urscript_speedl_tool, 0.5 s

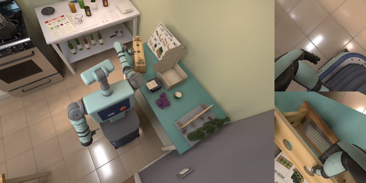R 24 1090 989, 99 -1 10, 1 100 -3, 5, tips 13 29 105, 14 47 105, 3 47 105. L -399 1568 243, 61 62 49, 56 -78 28, 81, tips 13 10 103, 18 -89 104, 3 -90 105. Base. Camera 2036, 4 90 43, 100 -4 0

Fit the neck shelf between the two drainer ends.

speedl(in_tool([-0.002, 0.079, 0.001, -0.33, -0.01, -0.04]), a=5) # right
rq_move(255) # right
set_thumb([0.000, 0.000, 0.000]) # right
set_index([0.001, -0.002, -0.001]) # right
set_middle([0.000, 0.000, 0.000]) # right
speedl(in_tool([0.000, 0.000, 0.000, 0.00, 0.00, 0.00]), a=5) # left
rq_move(0) # left
set_thumb([0.000, 0.000, 0.000]) # left
set_index([0.000, 0.000, 0.000]) # left
set_middle([0.000, 0.000, 0.000]) # left
set_base([0.000, 0.000, 0.000])
